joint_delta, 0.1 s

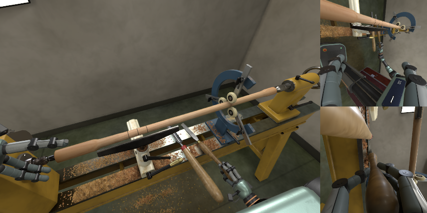R joints -41 29 79 10 47 16, 317 -400 932, 98 17 -11, 10 2 99, 14, tips 0 -15 143, 12 16 146, -12 16 146. L joints 11 67 129 -62 79 -46, 364 190 1298, -3 -77 -63, 1 -63 77, 126, tips 0 75 145, 12 -74 147, -12 -74 147. Torso joints 897. Base. Head -17 46. Camera 129 -24 1659, 66 -21 -72, -29 -96 0

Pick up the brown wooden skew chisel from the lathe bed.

R516489469503575499487t500518492i500483492m500481491 L499503500502498498500 B500500500
